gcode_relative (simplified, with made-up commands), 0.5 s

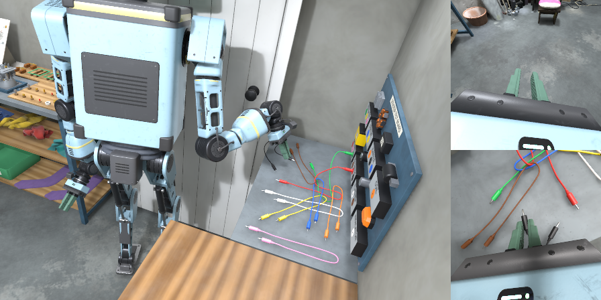R 44 -609 849, -26 -48 -84, -88 47 1, 10. L -120 326 504, -80 26 -55, 42 89 -20, 22. Base. Camera -1047 -377 1598, 82 2 -58, 10 -99 11

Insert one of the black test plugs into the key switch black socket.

T1 G91 G1 X-88.0 Y-67.7 Z50.1 A-0.9 B0.5 C13.1 S0.0
